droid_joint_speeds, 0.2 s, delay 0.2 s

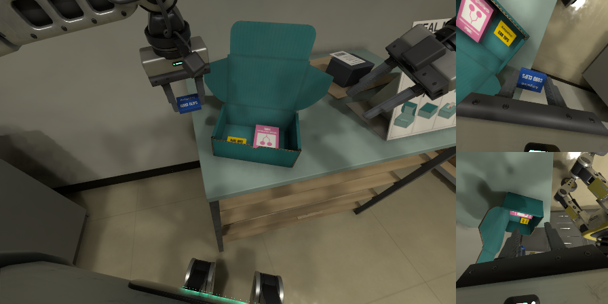R joints 70 51 -46 92 109 -99 105, 455 -199 186, -7 58 -81, -89 -41 -21, 50. L joints 98 44 -85 109 -88 95 -85, 436 162 155, 14 0 -99, -49 87 -7, 51. Torso joints 348. Base. Head 10 51. Camera 114 13 395, 62 11 -78, 17 -98 0

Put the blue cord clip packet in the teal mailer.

[0.08, -0.33, 0.08, -0.96, 0.26, 0.11, 0.45, 0.55, -0.07, -0.95, -0.01, -0.89, 0.12, 0.09, -0.67, 0.62, 0.000, 0.000, 0.000, 0.00, 0.00, 0.00]
